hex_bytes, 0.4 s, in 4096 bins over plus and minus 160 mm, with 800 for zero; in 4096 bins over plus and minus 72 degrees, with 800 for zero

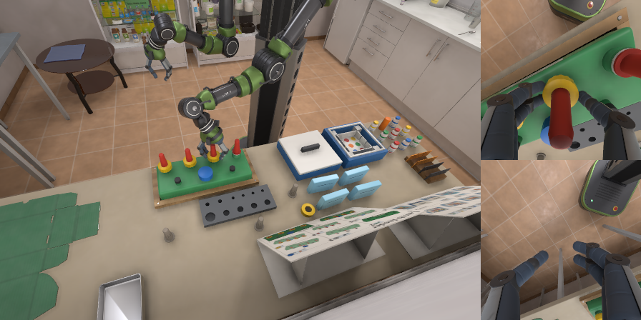R -361 602 999, 0 100 0, 99 0 -15, 37, tips 0 -28 146, 12 27 147, -12 26 147. L -84 719 605, 0 100 -1, 96 -1 -28, 47, tips 0 33 146, 12 -32 147, -12 -31 147. Base. Camera 814, 3 78 63, 100 -4 0

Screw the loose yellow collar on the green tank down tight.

800800800800800800B3A8008008008008008008008008008008007FC80A802BB3C648006EE7AF8008CC7CB8008D27CB800800800
